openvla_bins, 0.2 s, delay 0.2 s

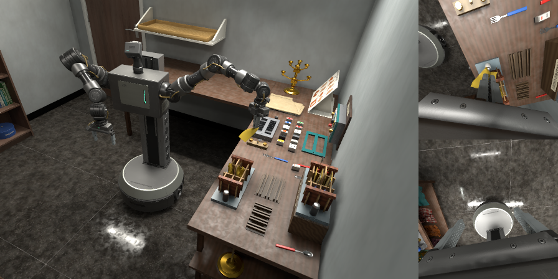R -624 7 1586, -6 81 58, -96 -21 19, 110. L 259 -78 1485, -9 87 49, 59 44 -67, 3. Base. Camera 1063, 6 -81 -58

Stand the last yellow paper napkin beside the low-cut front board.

128 128 128 128 128 128 255 110 141 107 136 178 119 12 128 128 128
